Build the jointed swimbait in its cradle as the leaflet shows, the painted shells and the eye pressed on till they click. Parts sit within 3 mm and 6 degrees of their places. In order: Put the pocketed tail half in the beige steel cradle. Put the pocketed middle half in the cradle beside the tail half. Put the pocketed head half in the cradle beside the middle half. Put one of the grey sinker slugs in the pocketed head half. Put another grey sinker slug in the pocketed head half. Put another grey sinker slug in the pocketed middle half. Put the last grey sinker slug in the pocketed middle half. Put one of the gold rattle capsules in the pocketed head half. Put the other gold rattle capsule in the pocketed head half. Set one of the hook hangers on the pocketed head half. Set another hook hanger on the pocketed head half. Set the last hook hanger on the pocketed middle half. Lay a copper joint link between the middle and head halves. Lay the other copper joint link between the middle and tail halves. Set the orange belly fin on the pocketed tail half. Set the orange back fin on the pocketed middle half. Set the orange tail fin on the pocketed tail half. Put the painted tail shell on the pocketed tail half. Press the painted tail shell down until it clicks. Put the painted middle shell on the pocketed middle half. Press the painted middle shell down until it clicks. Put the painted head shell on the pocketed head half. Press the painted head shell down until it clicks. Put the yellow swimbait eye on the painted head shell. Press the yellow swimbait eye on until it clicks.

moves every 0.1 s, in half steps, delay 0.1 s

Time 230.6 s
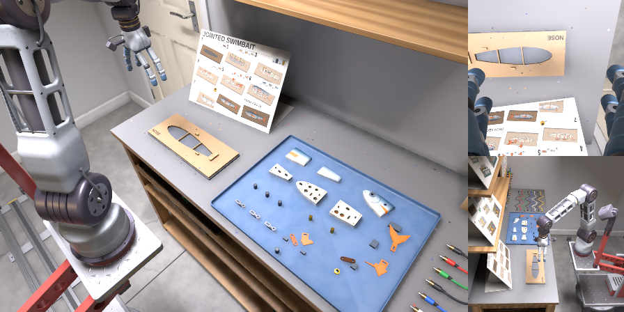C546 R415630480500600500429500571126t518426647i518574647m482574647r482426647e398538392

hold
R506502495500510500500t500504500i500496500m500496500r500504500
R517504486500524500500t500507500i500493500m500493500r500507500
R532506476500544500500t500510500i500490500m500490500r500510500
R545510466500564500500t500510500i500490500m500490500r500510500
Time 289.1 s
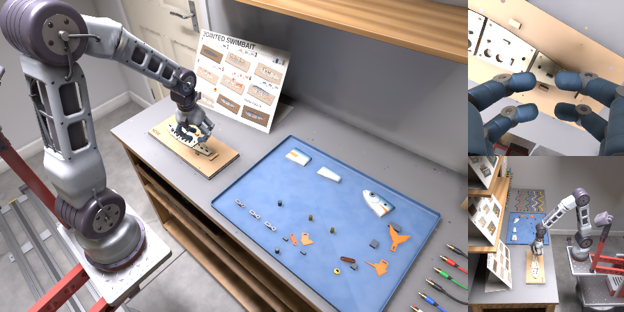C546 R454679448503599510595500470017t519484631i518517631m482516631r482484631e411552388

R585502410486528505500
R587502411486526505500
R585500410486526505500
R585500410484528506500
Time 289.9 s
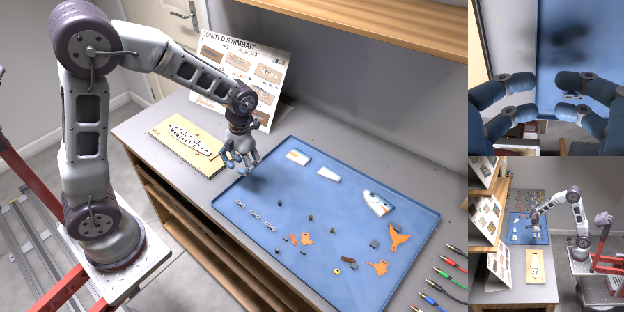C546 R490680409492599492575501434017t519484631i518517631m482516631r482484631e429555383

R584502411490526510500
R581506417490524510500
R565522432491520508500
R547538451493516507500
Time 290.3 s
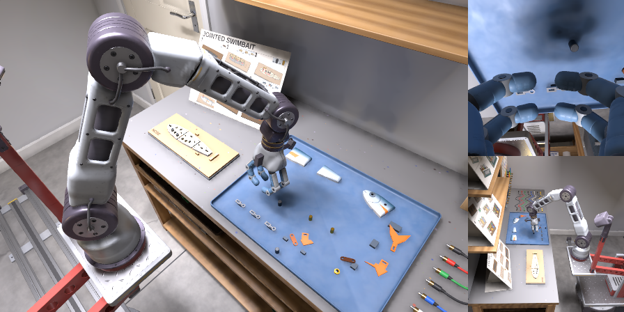C546 R507680391483598487561501421017t519484631i518517631m482516631r482484631e444561379

R526542473
R512536489497502500500
R503520497
R500508500
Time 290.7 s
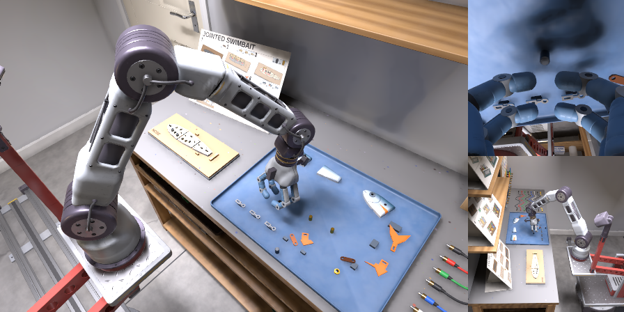C546 R512688385479597486557500418017t519484631i518517631m482516631r482484631e454567378

hold
hold
R503514503
R504528504501500499500
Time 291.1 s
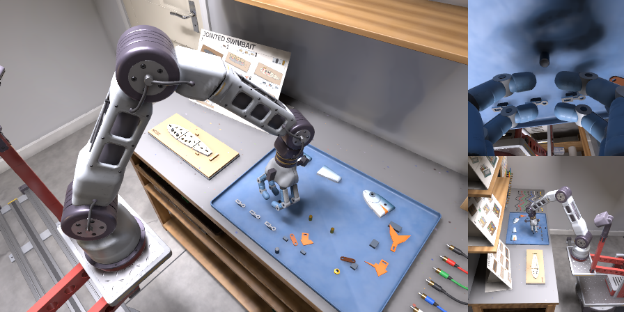C546 R512689386480597486557500418017t519484631i518517631m482516631r482484631e454567378

R503532503
R500524500
R500516500
hold
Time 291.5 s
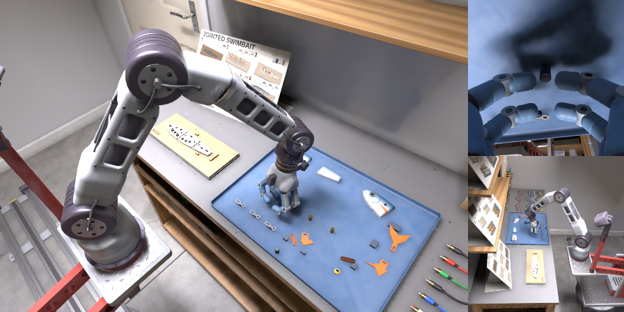C546 R513695386480597486557500418017t519484631i518517631m482516631r482484631e457570379

hold
hold
Rt500504500i500496500m500496500r500503500
Rt500506500i500494500m500495500r500505500
Rm500495500
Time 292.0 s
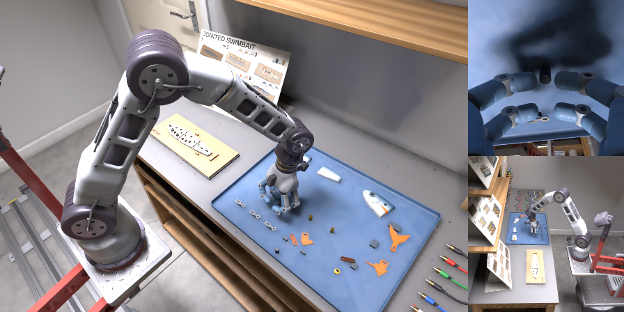C546 R513695386480597486557500418013t519486631i518515631m482515631r482485631e458570379

Rt500504500i500494500m500495500r500505500
Rt500499500i500499500m500495500r500505500
Rm500495500r500505500
Rt500498499i500500499m500495500r500505500
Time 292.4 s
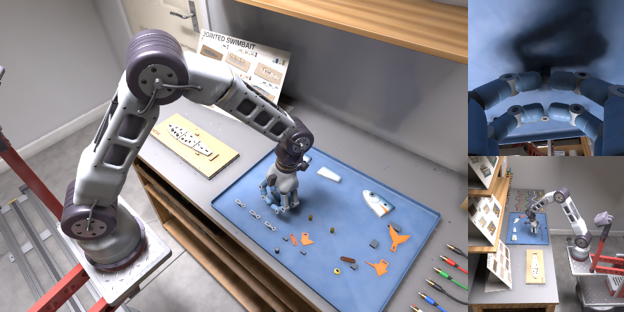C546 R513695386481597486557500418006t519489631i518511632m482509631r482491631e458570379

Rt500501499i500498498m500499499r500501499
Rt500504498i500494497m500497497r500503497
Rt500505498i500492496m500495496r500505496
Rt500505497i500491496m500494496r500506496
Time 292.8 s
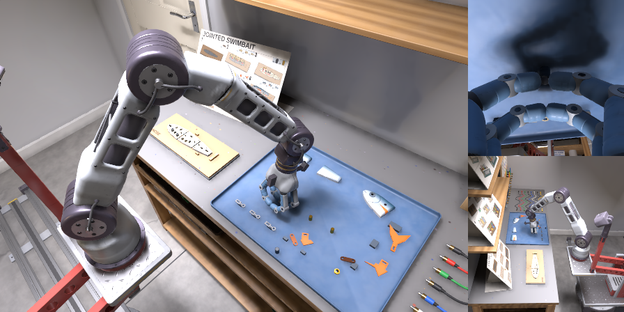C546 R513695386480597486557500418006t519488630i518511631m482506630r482493630e458570379

Rt500506497m500494497r500506497
Ri500490495m500493497r500506497
hold
hold
R500480500
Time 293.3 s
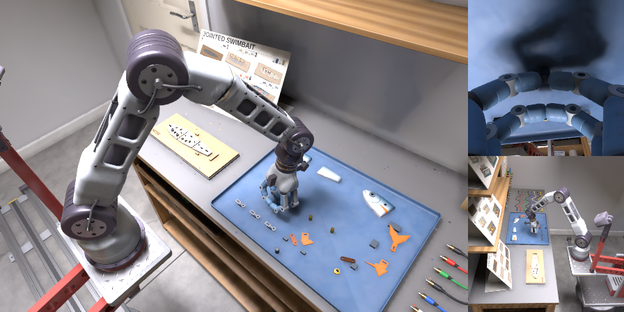C546 R513695386481597486557500418006t519488631i518510631m482505630r482493629e458570379

R497456503
R481432518
R462426535
R436448560
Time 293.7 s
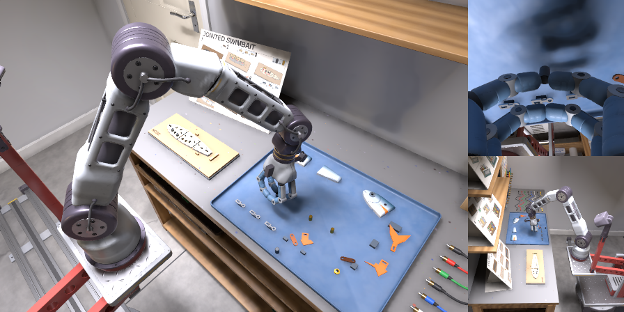C546 R510684389481597486557500418006t519488631i518510631m482505630r482493629e452566379

R418480579
R408496589500498503500
R406498587
R405498588
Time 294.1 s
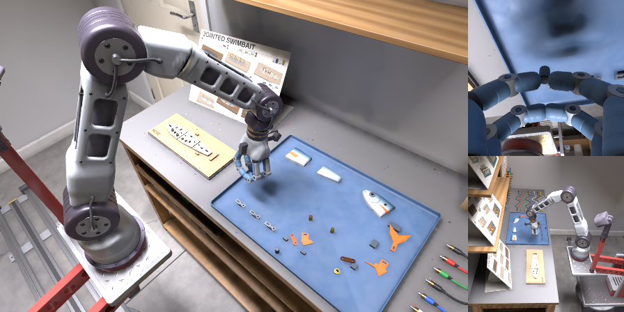C546 R492680405480597486558500419006t519488631i518510631m482505630r482493629e439560383

R405498588500498500500
R406500590
R408500589
R408498589
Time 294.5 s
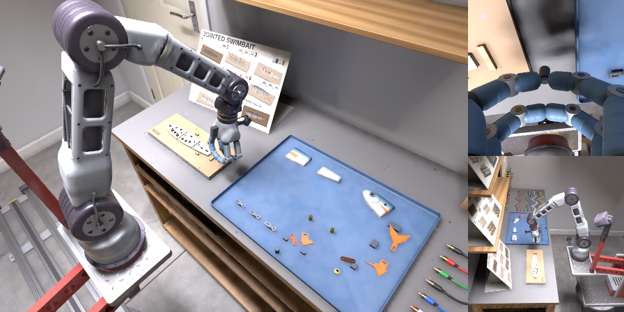C546 R472680424481597485559499419006t519488631i518510631m482505630r482493629e429557389

R405498588501500501500
R405500588501498501500
R406500590
R408500589
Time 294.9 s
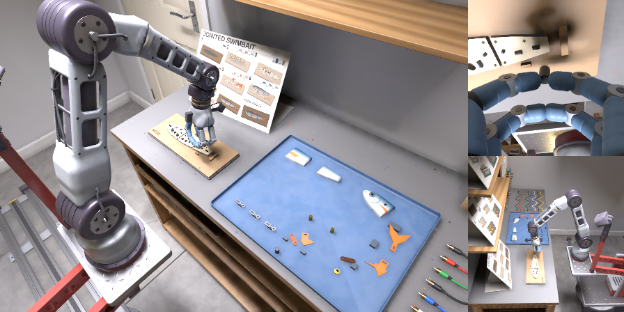C546 R454679441481597485560499420006t519488631i518510631m482505630r482493629e420556396

R412502584
R424512574503498503500
R440524559
R465534535
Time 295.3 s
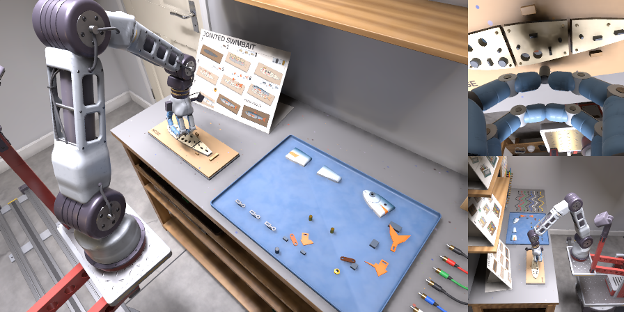C546 R434681460481597485561500421006t519488631i518510631m482505630r482493629e415558404

R485534516
R498522504
R500508500500500500500
hold
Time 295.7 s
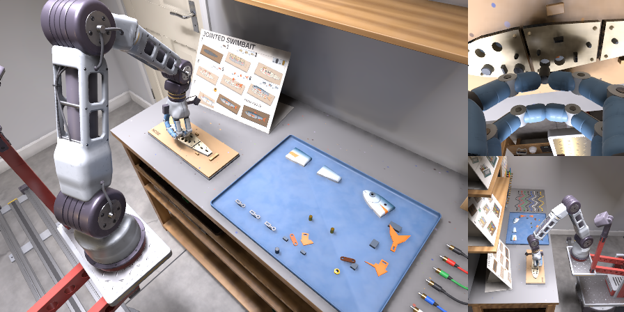C546 R431686463480597485561500421006t519488631i518510631m482505630r482493629e415560410

hold
hold
R500504500501500499500
R499510501503500497500
R499512501
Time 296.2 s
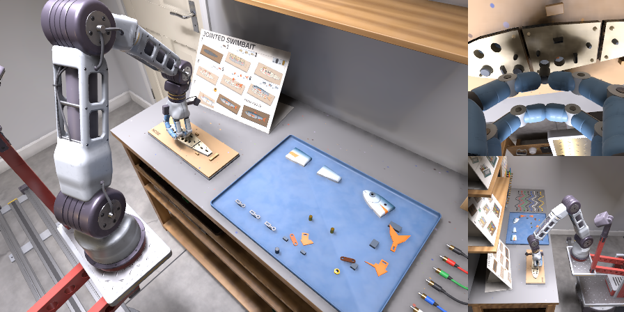C546 R431687463481597486561500421006t519488631i518510631m482505630r482493629e415560410

R500512500
R500510500
R500510500
R500508500
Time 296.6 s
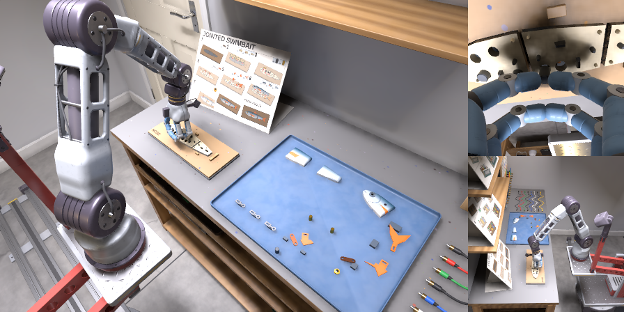C546 R430689463482597486561500421006t519488631i518510631m482505630r482493629e415561411

R500508500
R500508500
R500510500
hold
